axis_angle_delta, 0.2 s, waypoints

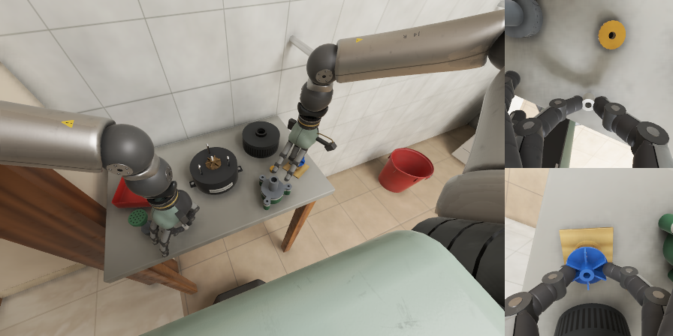R 476 -313 56, 0 0 -100, -49 87 0, 28, tips 0 -24 145, 23 100 131, 0 23 147, -23 103 129. L 378 83 33, -1 0 -100, 48 -88 0, 8, tips 0 13 144, 23 -77 145, 0 -12 146, -23 -77 145. Base. Camera 124 -25 558, 57 -20 -79, -33 -94 0

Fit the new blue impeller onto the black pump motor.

right position: 0.0 0.0 -0.1; rotation: -0.06 -0.14 -0.99 0.7; gripper: 1.4; thumb: 0.0 1.2 -0.5; index: 0.0 -0.1 0.1; middle: 0.0 -2.1 -0.8; ring: 0.0 -0.4 0.3
left position: -0.2 0.1 -1.2; rotation: -0.04 0.05 -1.00 1.7; gripper: 0.0; thumb: 0.0 -1.7 -0.8; index: 0.0 0.0 0.0; middle: 0.0 2.4 -1.2; ring: 0.0 0.0 0.0
base: 0.0 0.0 0.0
